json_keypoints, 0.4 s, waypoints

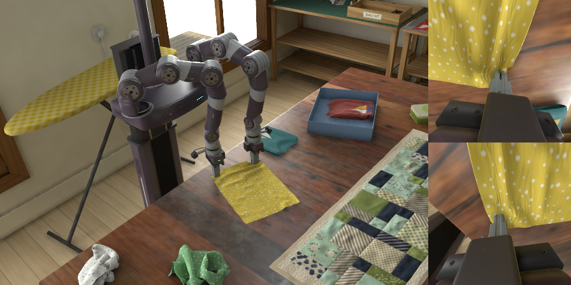R 261 21 14, 1 1 -100, 93 -37 0, 0. L 338 200 14, 0 0 -100, -93 37 0, 3. Base. Camera 1366 -1011 1214, -60 57 -56, 72 69 -9
{"right": {"points": [260.1, 19.6, 133.8, 251.6, 24.4, 13.8, 270.1, 16.9, 13.9]}, "left": {"points": [337.4, 199.8, 133.9, 327.0, 204.3, 13.9, 348.1, 195.8, 13.9]}, "base": [0.0, 0.0, 0.000]}

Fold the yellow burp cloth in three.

{"right": {"points": [259.6, 18.0, 139.1, 251.2, 22.6, 19.1, 269.8, 15.1, 19.2]}, "left": {"points": [337.7, 199.8, 131.9, 326.4, 204.9, 11.9, 349.8, 195.5, 11.9]}, "base": [0.0, 0.1, 0.000]}
